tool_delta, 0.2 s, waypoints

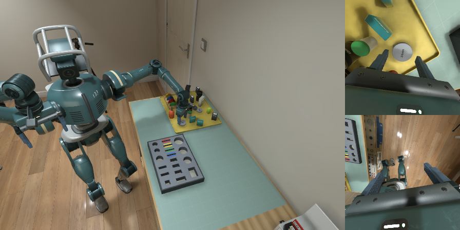R -438 530 477, 0 100 0, -73 0 -68, 110. L 91 941 1022, 0 100 0, -56 0 -83, 73. Base. Camera 984, 2 66 75, 100 -2 0

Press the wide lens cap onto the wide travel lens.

R500500500 L501499513500499501500 B500500500
